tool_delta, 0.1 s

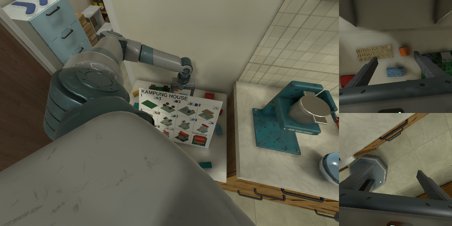R 528 489 -103, 0 100 0, 63 0 -78, 128. L 76 734 554, -1 100 -4, -99 0 10, 106. Base. Head 51 59. Camera 800, 0 85 52, 100 0 0

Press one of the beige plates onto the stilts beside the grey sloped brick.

R500500500500500500500 L514440515500496499522 B500500500 E499500
